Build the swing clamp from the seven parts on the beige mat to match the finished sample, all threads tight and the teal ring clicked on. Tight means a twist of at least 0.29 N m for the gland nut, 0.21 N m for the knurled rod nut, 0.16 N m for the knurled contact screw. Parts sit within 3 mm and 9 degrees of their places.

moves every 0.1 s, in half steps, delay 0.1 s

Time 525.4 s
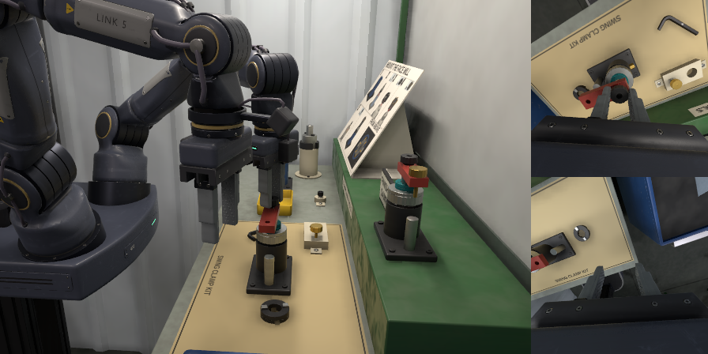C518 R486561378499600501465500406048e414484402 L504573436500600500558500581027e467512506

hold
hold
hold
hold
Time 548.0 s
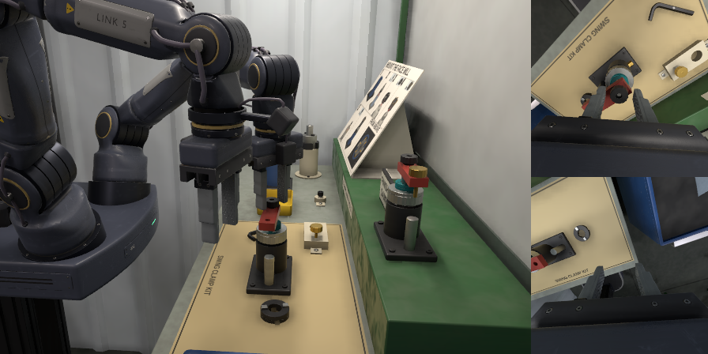C518 R487561378499600501465500406048e414484402 L504574436500600500575500566043e467512505

L498484502
L495474505500494500500
L495466511498486500500
L493460521500474500500
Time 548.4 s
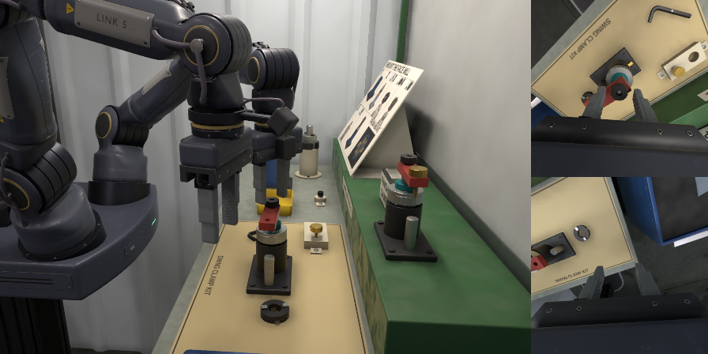C518 R487561378499600501465500406048e414484402 L504571437500600500573500568043e466511505

L492460533500460500500
R501498508 L489470541500446498500
R504500517500496500500 L488484551500434498500
R512502532500492500500 L487490559500424500500
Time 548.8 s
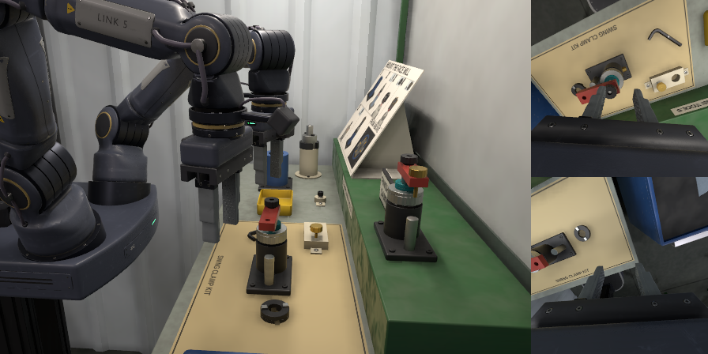C518 R487561379499600501465500406048e414484402 L502564443501600500547500588043e464505511

R521502547500488500500 L486494563500420500500
R530504566500484500500 L485496561500420500500
R537506581500478500500 L483496560500418500500
R543508594500476500500 L484496563500418500500
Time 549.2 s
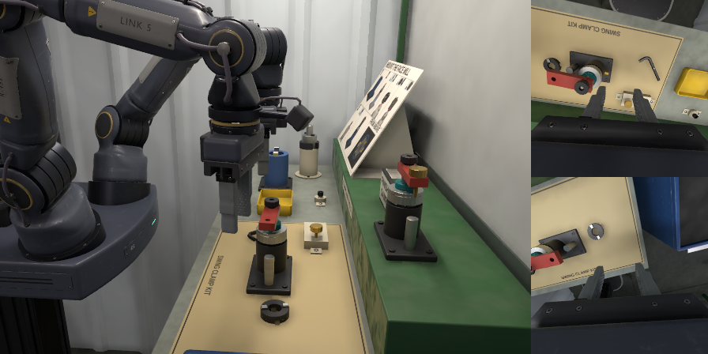C518 R492562390499600501475500403048e417484403 L499563456501600500491500600043e459497521

R545508598500476498500 L484496563502420500500
R545508596500476498500 L485496561502420500500
R543506594500476500500 L483496558500422500500
R545508598500474500500 L485496559500420500500
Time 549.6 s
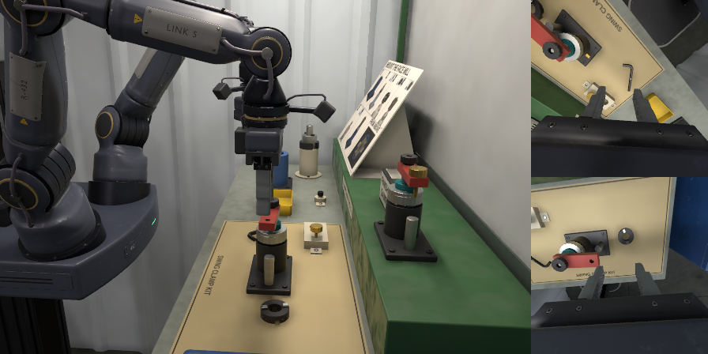C518 R502564410499600500493500400048e425485406 L497562469501600501436500577043e452490530

R545508598500474498500 L485496561500420500500
R545508596500476498500 L485494559500422500500
R545508594500476500500 L483494558500422500500
R545508594500476500500 L485496559502422500500
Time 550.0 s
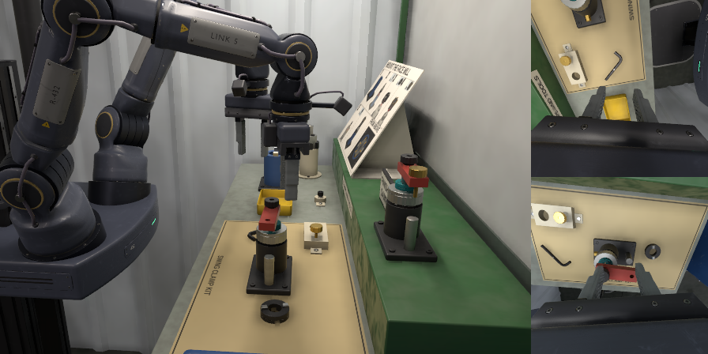C518 R512566430499600500512500401048e437489412 L494562481500600500404500529043e444485537

R545508596500474498500 L485496561502420500500
R543510596500476498500 L485496559500418500500
R541512592500476500500 L483496558500420500500
R537522579500480500500 L483496556502422500500
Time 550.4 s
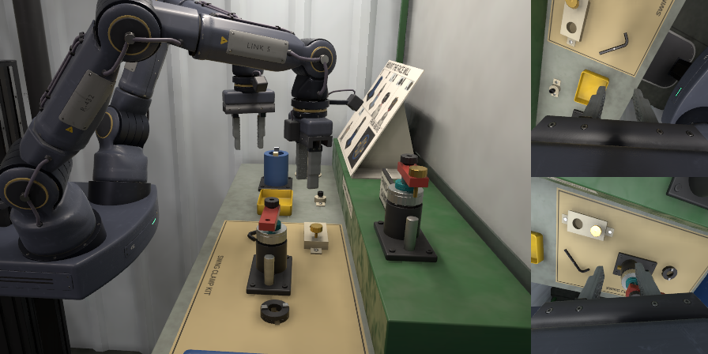C518 R522568451499600500530500404048e449495422 L491561494500600500405500470043e436481543

R531534564500484498500 L483496556502422500500
R521548547500488498500 L486496551500428500500
R511560527500492498500 L487498543500442500500
R504566515 L490498533500456500500
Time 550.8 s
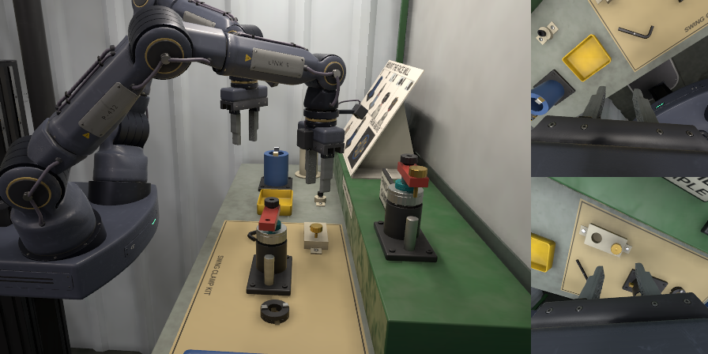C518 R528577463499600499540500408048e458502431 L488561505500600500434500425043e428479549

R502562504 L493498521500470500500
R498548500502500500500 L495498511500482500500
R498534498
R498516500
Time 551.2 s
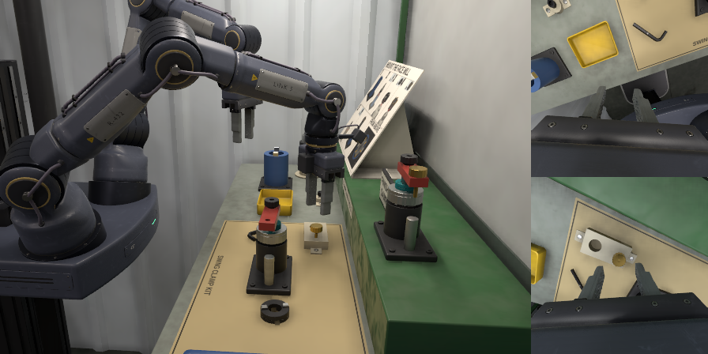C518 R529588464499600500541500409048e462506432 L487561509500600500450500413043e425479551

R498506500
hold
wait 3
L498500498
L498500496
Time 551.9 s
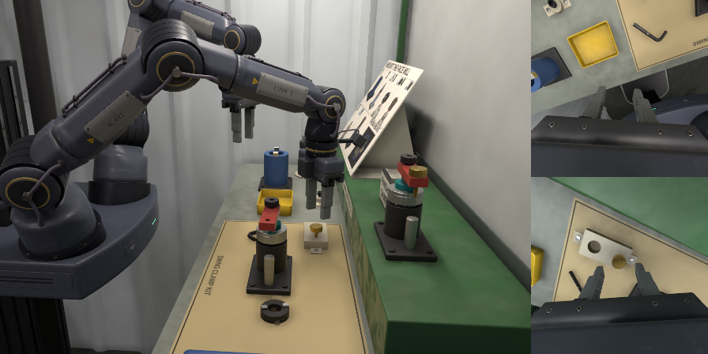C518 R529591464499600500541501409048e462507432 L487561509500600500450500413043e425479551

hold
hold
hold
R496504500
R496510500
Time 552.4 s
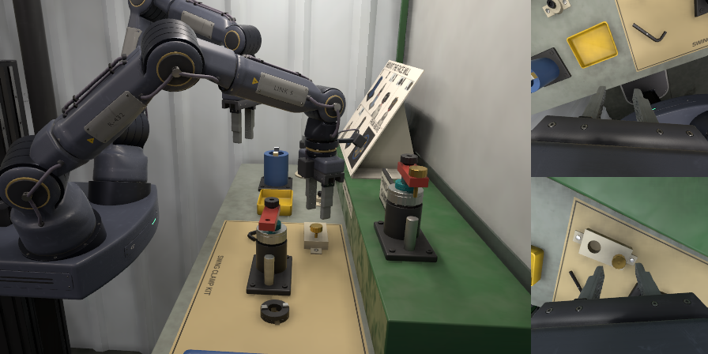C518 R529591464499600500541501409048e462507432 L487561509500600500450500413043e426479551

R496520500
R496528500
R496532500500500498500
R498528500
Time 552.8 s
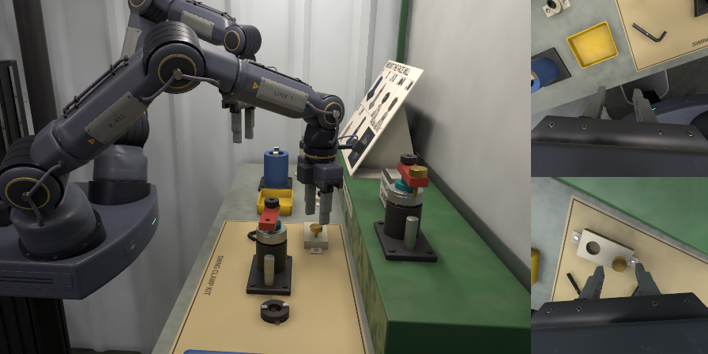C518 R529595464499600500541501409048e463508432 L487561509500600500450500413043e426479551

R498520500
R498512500
hold
hold
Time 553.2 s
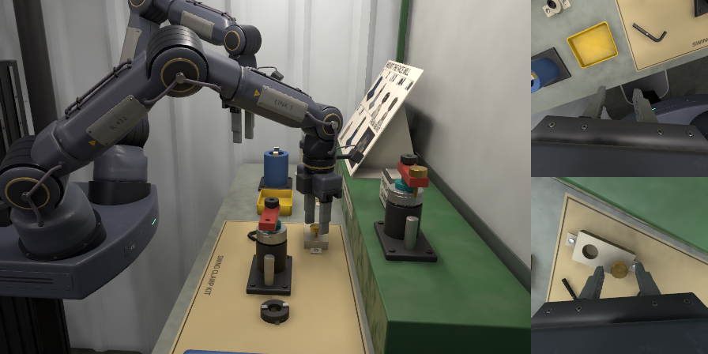C518 R529600464500600500541500409048e464509432 L487561509500600500450500413043e426479551

hold
R498498500500500500460
R498498500500500500460
R498500500500500500460
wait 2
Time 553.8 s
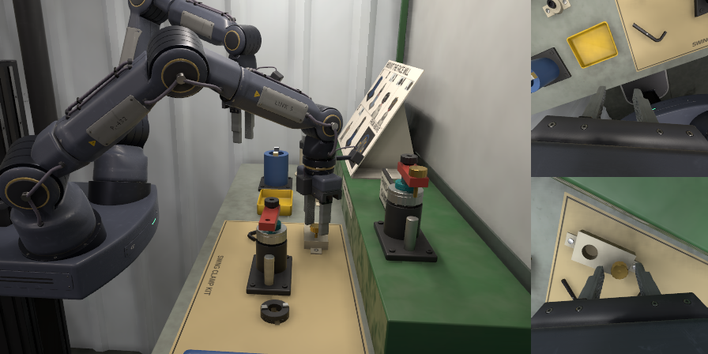C518 R528600464500600500541500409048e464510432 L487561509500600500450500413043e426479551

R498498500500500500465
hold
hold
R498492500
R498480500
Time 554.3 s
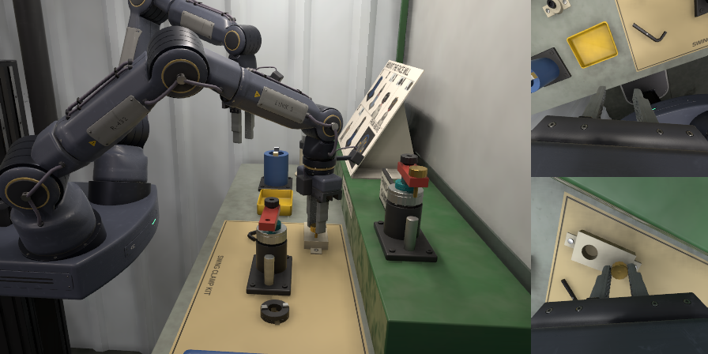C518 R528600464499600500541500409026e464510432 L487561509500600500450500413043e426479551

R498462500
R498444500
R496426498500496500500
R493414493500488500500
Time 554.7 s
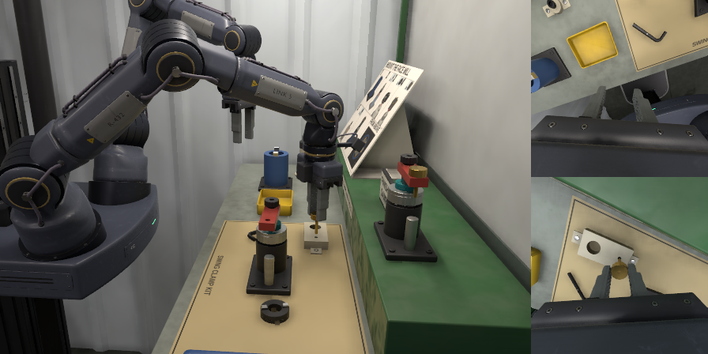C518 R528591464500600500541500409026e462507432 L487561509500600500450500413043e426479551

R490416485500476500500
R485424476500460500500 L498498500
R478442467498444500500
R473456458500430500500e475482455
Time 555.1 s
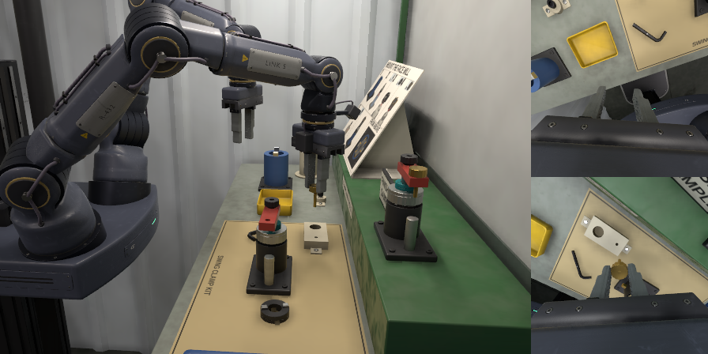C518 R526574461500600500561500420026e457501429 L487561509500600500450500413043e426479551

R469466452500422500500e474486447
R468468450500418500500
R466468452500414500500
R467468452500414500500
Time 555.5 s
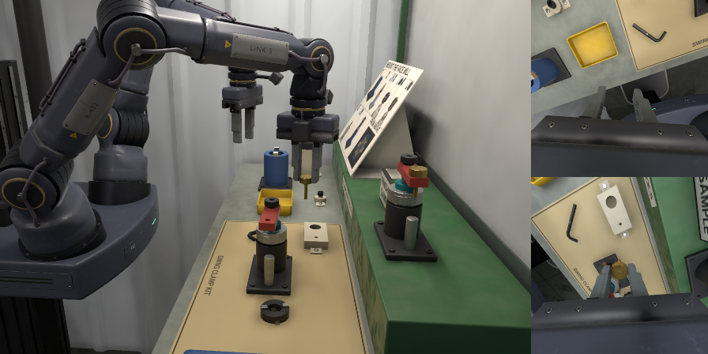C518 R520567451500600500594500467026e451497418 L487561509500600500450500413043e426479551

R469470452498416500500
R468470450498416500500
R468470452500416500500
R468468452500416500500
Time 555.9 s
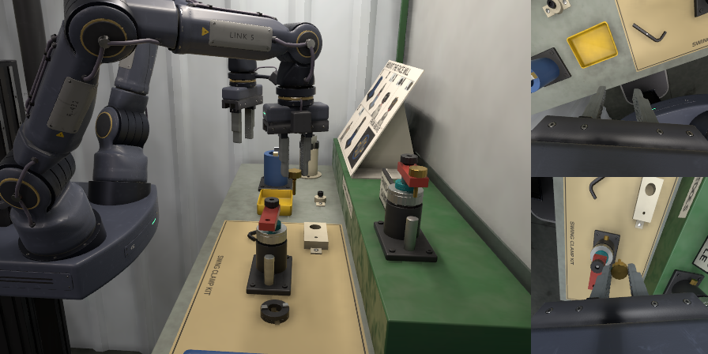C518 R514561440500600500596500528026e443494410 L487561509500600500450500413043e426479551

R467468452500414502500
R467468452500414502500
R469474454500418500500
R471478456500422500500
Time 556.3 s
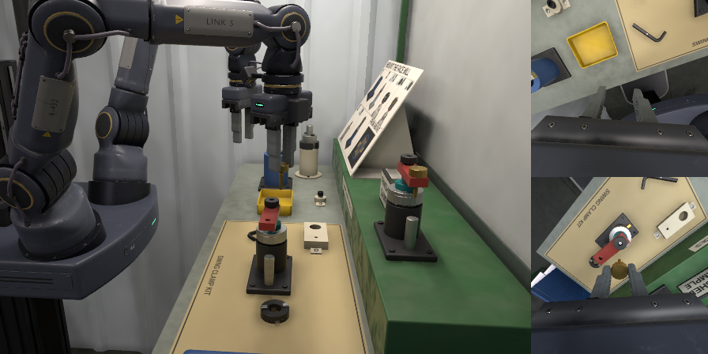C518 R507555430500600500561500579026e435492403 L487561509500600500450500413043e426479551

R474492463500434500500
R479512469500446500500
R484530480500462500500
R491540491500480500500
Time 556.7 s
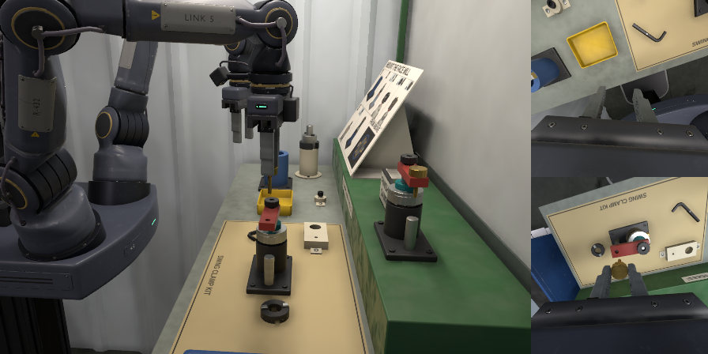C518 R503555422500600500520500598026e428491398 L487561509500600500450500413043e426479551

R495540495500492500500
R496532498
R498518500
R498506502
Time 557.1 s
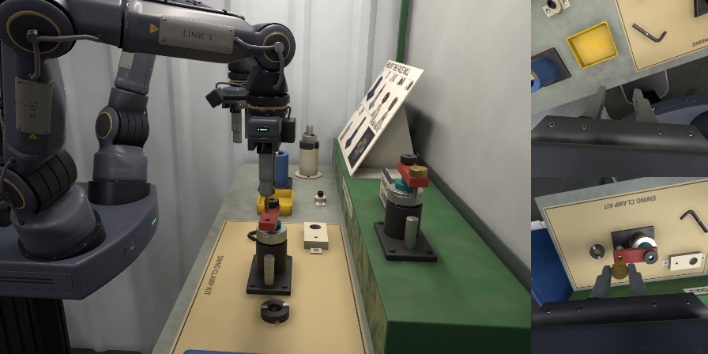C518 R502563421500600500514500599026e428492396 L487561509500600500450500413043e426479551

R498500502
hold
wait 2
R500502502
R500504502
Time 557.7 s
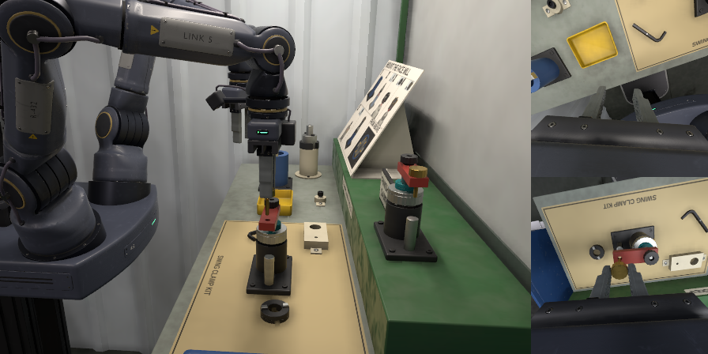C518 R502563421500600500514500599026e428492396 L487561509500600500450500413043e426479551

R498508500498498500500
R498510500
R498510502
R498508502
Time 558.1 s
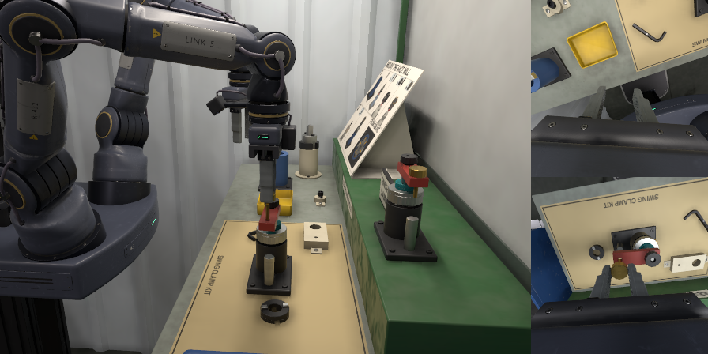C518 R502566421500600500513500599026e429493396 L487561509500600500450500413043e426479551

R498508502
R498510500
R498510500
R498510500
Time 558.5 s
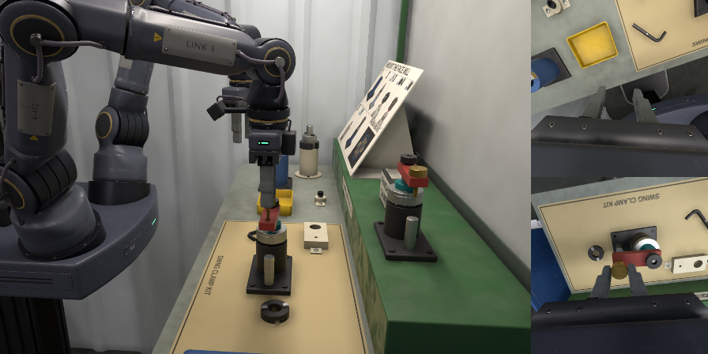C518 R502568421500600500513500599026e430493396 L487561509500600500450500413043e426479551

R498510502
R498510502
R498510500
R498510500
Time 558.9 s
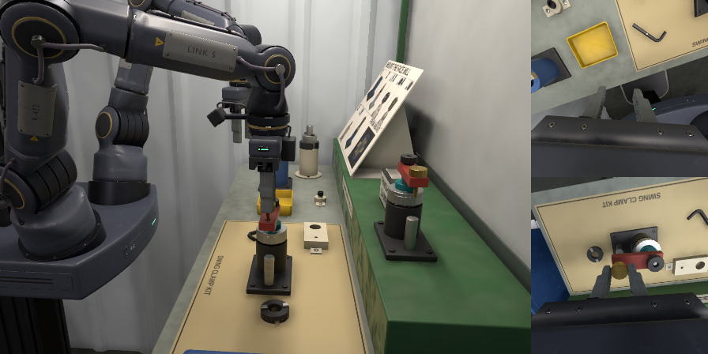C518 R502570422500600500513500599026e430493395 L487561509500600500450500413043e426479551

R498510502
R498510502
R498510500
R498508500
